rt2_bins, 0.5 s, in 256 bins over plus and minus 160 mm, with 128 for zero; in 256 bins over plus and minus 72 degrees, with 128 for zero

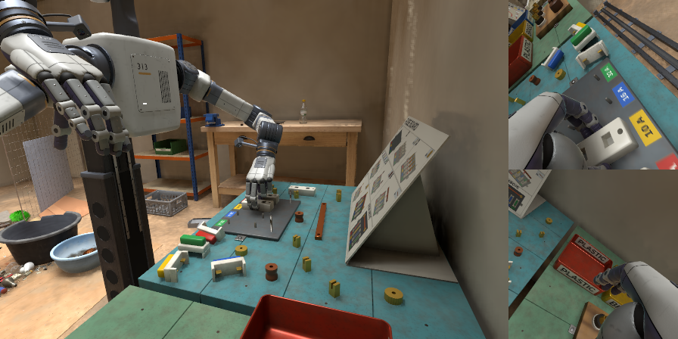R 384 -430 1090, 0 0 -100, 100 0 0, 96, tips 15 -12 123, 21 106 124, 4 106 125, -13 107 122, -28 104 102. L 427 40 831, 1 0 -100, -3 100 0, 35, tips 15 -21 124, 24 -71 126, 6 -71 125, -10 -42 56, -22 -42 51. Base. Camera 734 -684 1138, -38 89 -25, 92 38 -5

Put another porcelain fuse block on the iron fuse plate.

0 128 128 128 128 128 128 0 128 128 128 128 128 128 128 128 128 128 128 128 128 128 128 127 129 143 128 128 126 129 128 131 128 128 123 128 128 124 128 128 129 132 128 130 134 128 128 128
